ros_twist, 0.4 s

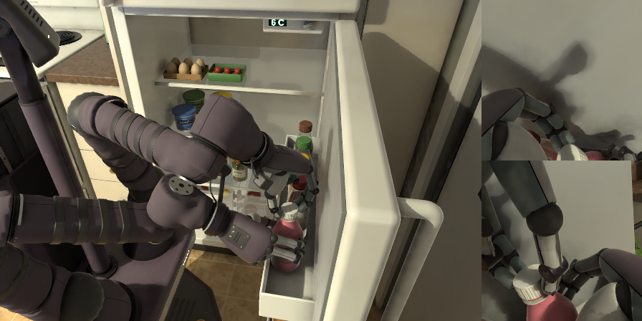R 490 -44 26, 53 58 -62, 74 -67 0, 55, tips 16 6 140, 25 76 141, 7 76 141, -9 37 57, -23 35 52. L 494 -38 98, 6 4 -100, -81 -59 -7, 30, tips 15 -18 140, 24 -63 141, 7 -63 141, -9 -32 70, -22 -32 62. Camera 508 -546 585, -17 79 -59, 98 19 -2

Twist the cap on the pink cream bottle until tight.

right_twist: {linear: {x: 0.000, y: 0.000, z: 0.000}, angular: {x: 0.00, y: 0.00, z: 0.00}}
right_gripper: {position: 0.040}
right_thumb: {thumb_x: 0.000, thumb_y: 0.000, thumb_z: 0.000}
right_index: {index_x: 0.000, index_y: 0.000, index_z: 0.000}
right_middle: {middle_x: 0.000, middle_y: 0.000, middle_z: 0.000}
right_ring: {ring_x: 0.000, ring_y: 0.000, ring_z: 0.000}
right_little: {little_x: 0.000, little_y: 0.000, little_z: 0.000}
left_twist: {linear: {x: 0.000, y: 0.000, z: -0.001}, angular: {x: 0.00, y: 0.00, z: 0.00}}
left_gripper: {position: 0.011}
left_thumb: {thumb_x: 0.002, thumb_y: -0.043, thumb_z: -0.009}
left_index: {index_x: -0.003, index_y: 0.019, index_z: -0.008}
left_middle: {middle_x: -0.003, middle_y: 0.015, middle_z: -0.008}
left_ring: {ring_x: 0.000, ring_y: -0.002, ring_z: -0.015}
left_little: {little_x: 0.000, little_y: -0.001, little_z: -0.010}
